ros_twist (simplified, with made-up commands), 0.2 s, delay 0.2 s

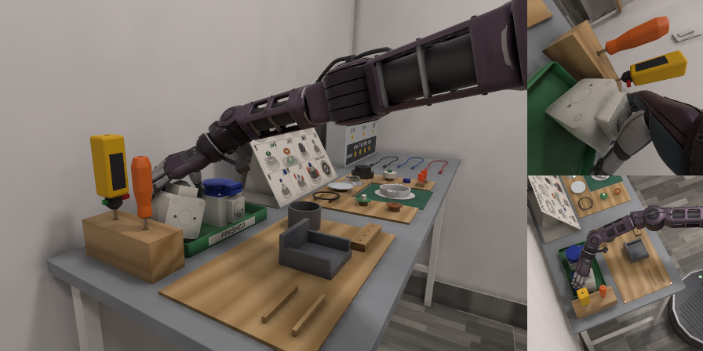R 641 -454 81, 44 -24 -87, 62 77 11, 81, tips 13 -18 100, 18 96 100, 3 97 102, -10 97 99, -24 93 82. Base. Camera 268 138 283, 28 -93 -23, -96 -29 0

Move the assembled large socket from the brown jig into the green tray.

twist: {linear: {x: -0.011, y: 0.016, z: -0.006}, angular: {x: 0.26, y: -0.33, z: 0.20}}
gripper: {position: 0.081}
thumb: {thumb_x: 0.000, thumb_y: 0.000, thumb_z: 0.000}
index: {index_x: 0.000, index_y: 0.000, index_z: 0.000}
middle: {middle_x: 0.000, middle_y: 0.000, middle_z: 0.000}
ring: {ring_x: 0.000, ring_y: 0.000, ring_z: 0.000}
little: {little_x: 0.000, little_y: 0.000, little_z: 0.000}
cmd_vel: {linear: {x: 0.000, y: 0.000}, angular: {z: 0.00}}
